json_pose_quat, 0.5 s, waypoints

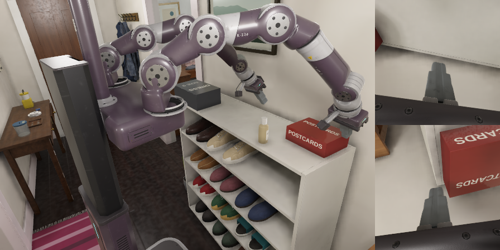R 560 -532 102, 51 5 -86, 13 98 13, 0. L 632 -151 106, 49 -24 -84, 27 96 -11, 0. Camera -269 -778 527, 53 73 -44, 78 -62 -9
{"right": {"position": [0.560, -0.532, 0.102], "rotation": [0.259, 0.079, 0.962, 0.048], "gripper": 0.000}, "left": {"position": [0.632, -0.151, 0.106], "rotation": [0.270, 0.117, 0.951, -0.092], "gripper": 0.000}}

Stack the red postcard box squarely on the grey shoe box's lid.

{"right": {"position": [0.575, -0.527, 0.059]}, "left": {"position": [0.637, -0.154, 0.092]}}
